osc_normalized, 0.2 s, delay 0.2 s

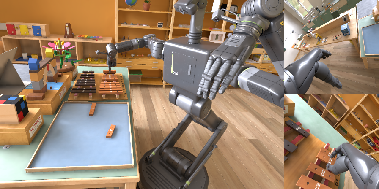R 101 -711 80, 0 0 -100, -51 -86 0, 10, tips 15 29 124, 16 64 126, 7 44 67, -10 42 60, -22 40 54. L 414 341 403, 0 0 -100, -100 0 0, 96, tips 15 12 123, 21 -106 124, 4 -106 125, -13 -107 122, -28 -104 102. Base. Camera 862 548 586, -60 -67 -44, -76 65 7

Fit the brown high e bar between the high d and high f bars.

[0.002, 0.002, -0.029, 0.000, 0.000, 0.000, 1.00, 0.000, 0.000, 0.000, 0.000, 0.000, 0.000, 0.000, 0.000, 0.000, 0.000, 0.000, 0.000, 0.000, 0.000, 0.000, 0.000, 0.000, 0.000, 0.000, 0.000, 0.000, -1.00, 0.000, 0.000, 0.000, 0.000, 0.000, 0.000, 0.000, 0.000, 0.000, 0.000, 0.000, 0.000, 0.000, 0.000, 0.000, 0.000, 0.000, 0.000]
